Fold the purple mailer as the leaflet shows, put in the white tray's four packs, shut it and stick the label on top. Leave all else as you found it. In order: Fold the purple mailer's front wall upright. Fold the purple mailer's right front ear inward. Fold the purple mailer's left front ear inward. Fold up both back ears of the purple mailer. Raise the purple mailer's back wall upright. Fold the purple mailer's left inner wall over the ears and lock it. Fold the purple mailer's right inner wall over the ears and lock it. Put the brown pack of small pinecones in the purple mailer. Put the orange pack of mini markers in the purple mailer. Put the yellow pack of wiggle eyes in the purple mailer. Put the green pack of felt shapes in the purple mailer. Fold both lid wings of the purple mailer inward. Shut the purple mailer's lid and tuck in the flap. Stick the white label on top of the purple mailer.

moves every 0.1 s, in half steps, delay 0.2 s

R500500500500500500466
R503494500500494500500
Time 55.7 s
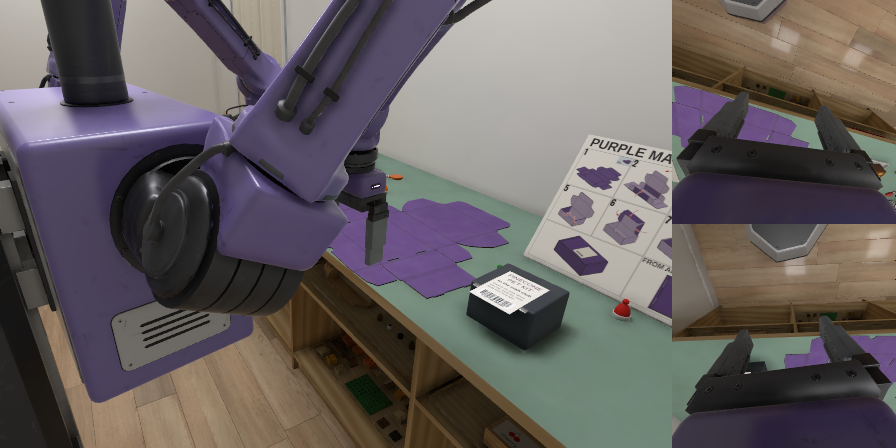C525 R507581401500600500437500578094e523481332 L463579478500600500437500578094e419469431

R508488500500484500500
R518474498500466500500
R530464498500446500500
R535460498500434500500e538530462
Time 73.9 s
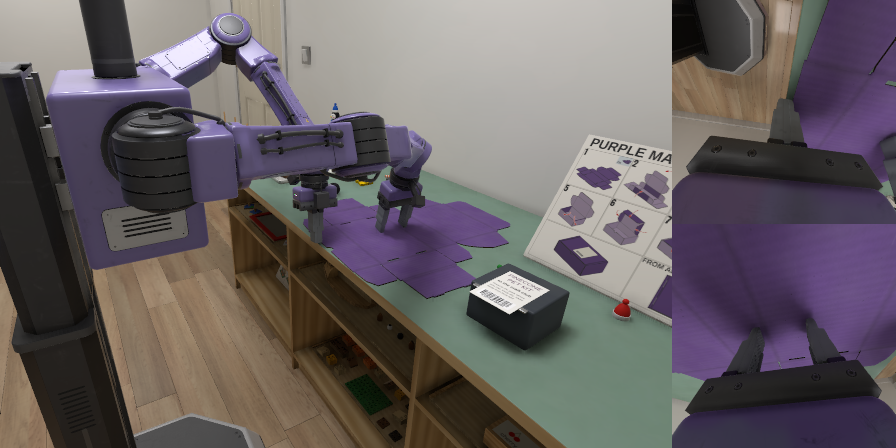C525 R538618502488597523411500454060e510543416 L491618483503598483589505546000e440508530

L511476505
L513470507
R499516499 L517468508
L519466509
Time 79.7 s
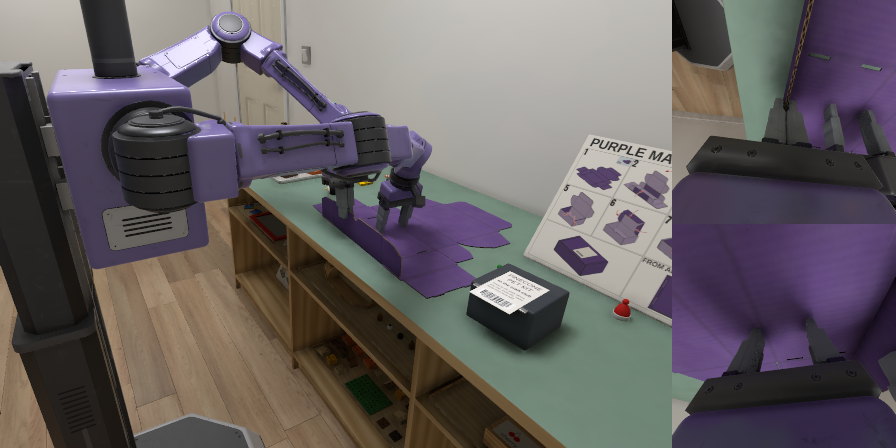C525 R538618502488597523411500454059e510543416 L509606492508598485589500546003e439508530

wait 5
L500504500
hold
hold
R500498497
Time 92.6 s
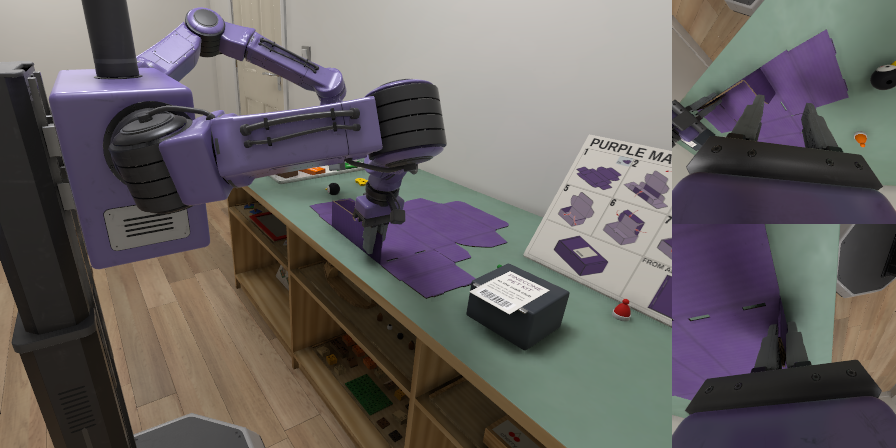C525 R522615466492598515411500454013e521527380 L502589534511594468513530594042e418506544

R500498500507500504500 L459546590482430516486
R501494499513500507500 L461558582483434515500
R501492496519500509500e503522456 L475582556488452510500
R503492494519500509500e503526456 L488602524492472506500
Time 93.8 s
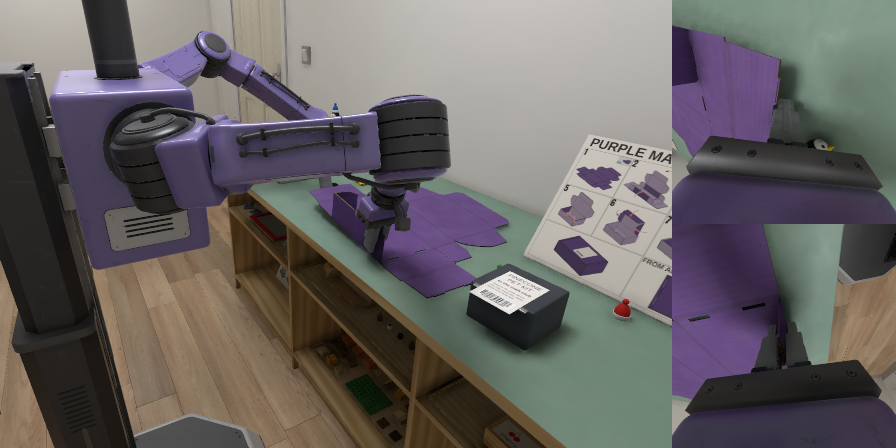C525 R523613465487596526411500454013e521530373 L498613545520590461458544580000e419517549

R496506507484498493500 L533434459480500489500
R497506506483498492500 L542436449478500488500
R497506503487498493500 L549446439483500492500
L551456438
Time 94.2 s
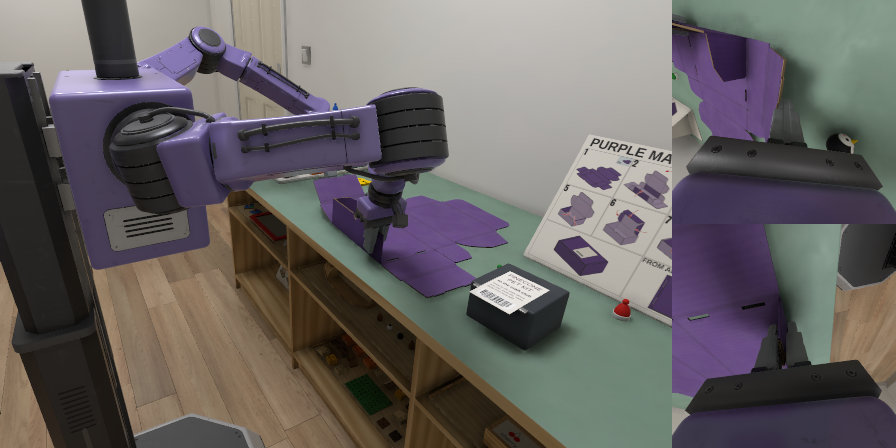C525 R523614466490598518411500455013e521528378 L503602538526584451461555574000e417515549

L537474455e524496489
R500500500 L520490475
hold
hold
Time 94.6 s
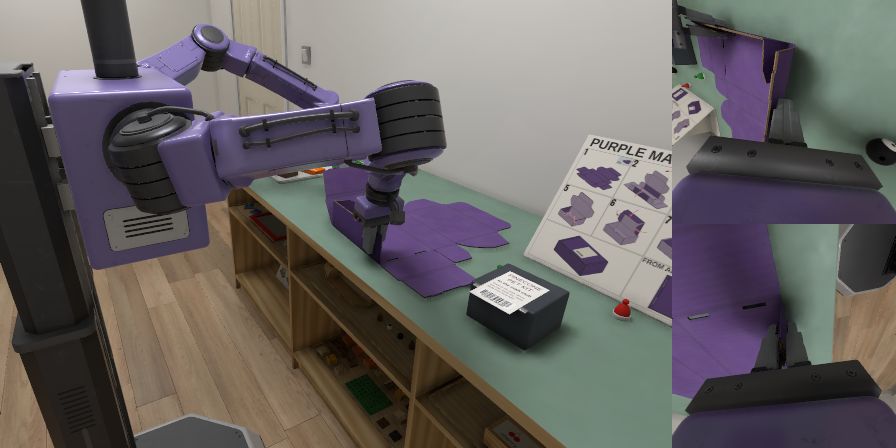C525 R522615465492598517411500455013e521527380 L510596530527581448462558572000e421514547

hold
L498498520506500500500
L498498542514498502500
L508498576531496505500
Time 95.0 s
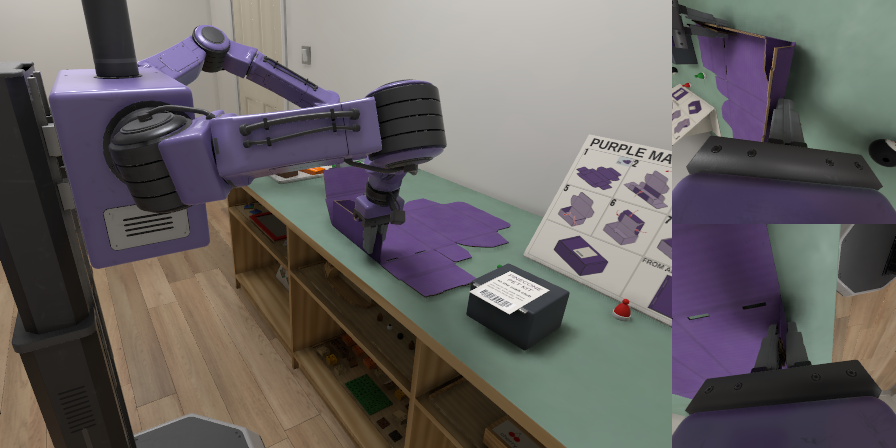C525 R522615466492598516411500454013e521527380 L510596530527581448462558572000e420514547

L525498595547494509500
L561500587561494511500
L592502565570494513500
L612514539574494515500
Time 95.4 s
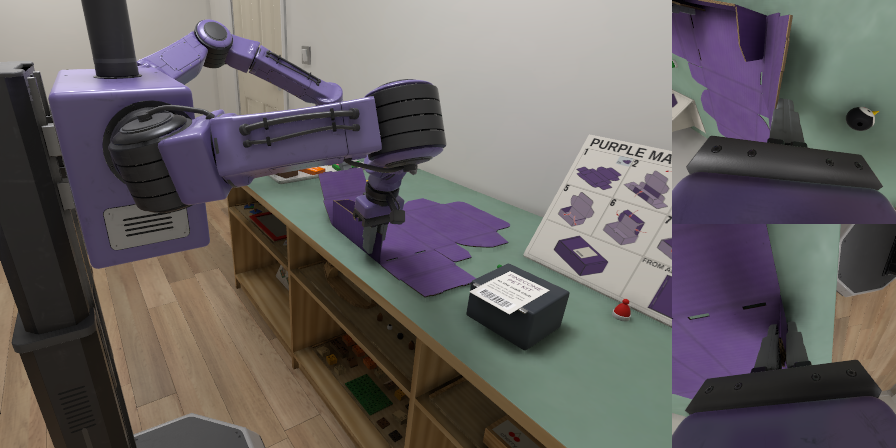C525 R522614466492598516411500454013e521527380 L513596545524592470458538583000e426510542

L608528519571496512500
L575562494551498507500
R500500500499500501540 L537588475
R503498503499500499540 L509592476
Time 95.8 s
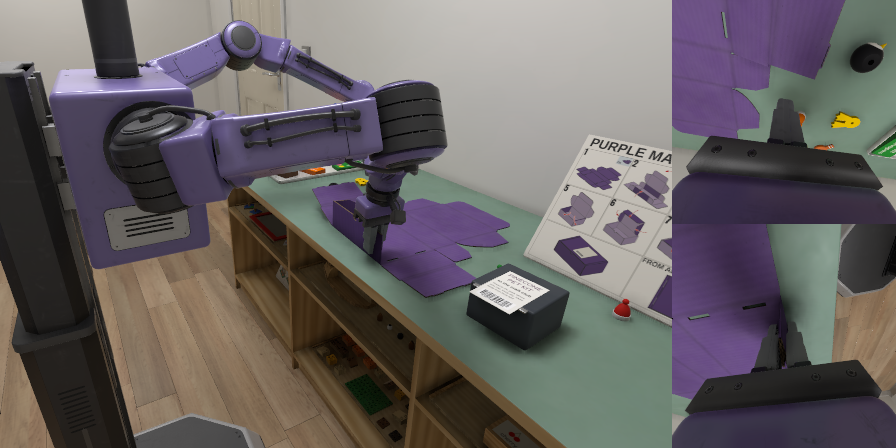C525 R523615465492598516411500454013e521527380 L531601550516598510454499589000e448514523

R507496504499500499540 L501574487503500500500
R507496504500500500540 L501544496
R507498501500500500539
R513494498
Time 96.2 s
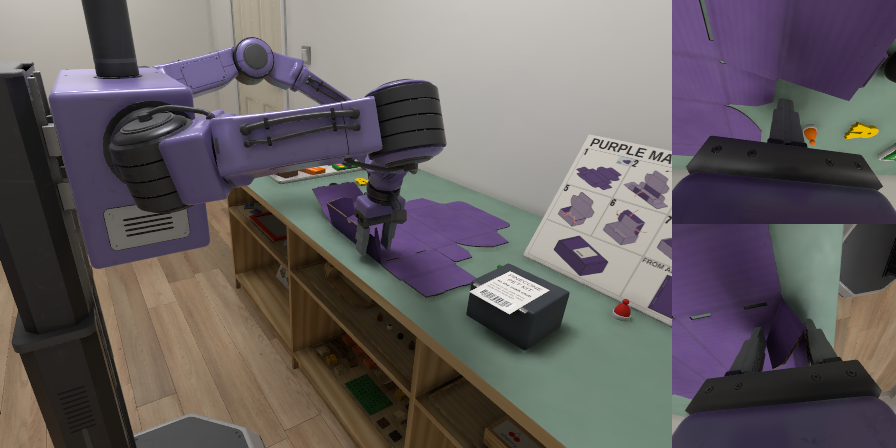C525 R524614466492598515411500454085e521527380 L532614547516598514454495589000e452521520

R520486497500500500500e501504493
R520472497
R511458497
R505430494
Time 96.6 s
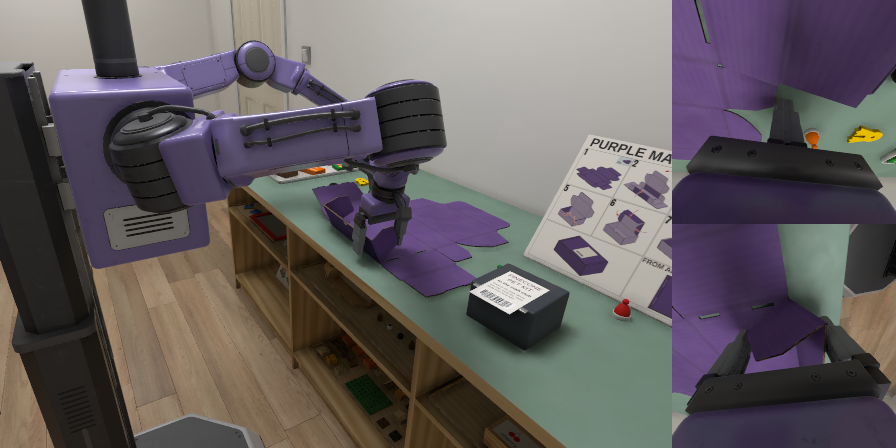C525 R526612466492598516411500454094e521527379 L533615547516598514454495589000e452521520

R505404491500502500500e491458478
R519394485500516500500e488454472
R535404481499532499500e486456471
R553436476500550497500
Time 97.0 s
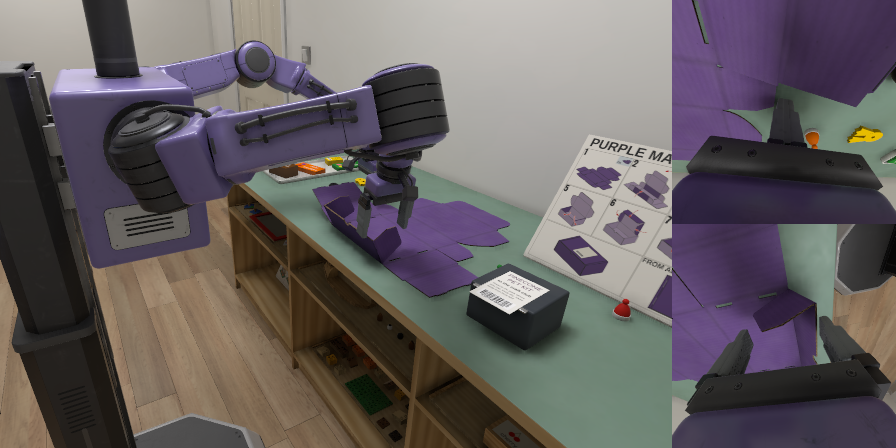C525 R528597464492598516410500456094e520521376 L533615547516598514454495589000e452522520

R564466475500562497500
R570488475501570499500
R571494474501572499500
R571498474500572497500e496488496
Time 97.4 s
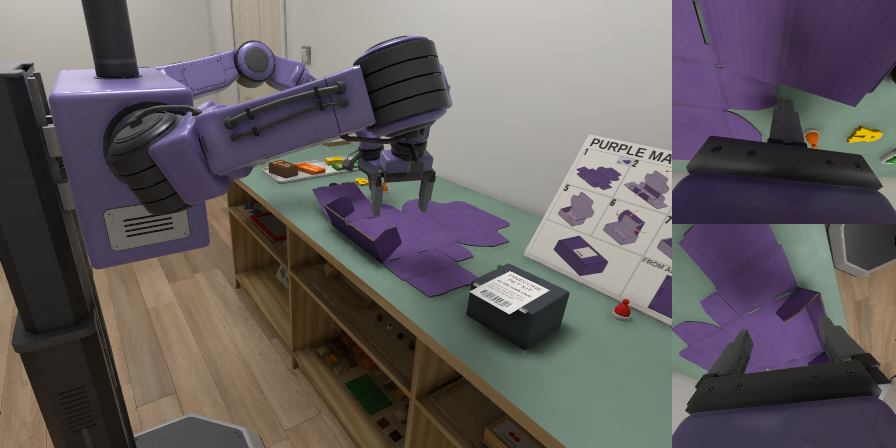C525 R539589460500598518401501490094e518515372 L533615547516598514454495589000e452522520

R571500477500572497460
R574506482501570496460
R579516489501570496460
R585532497501570496460
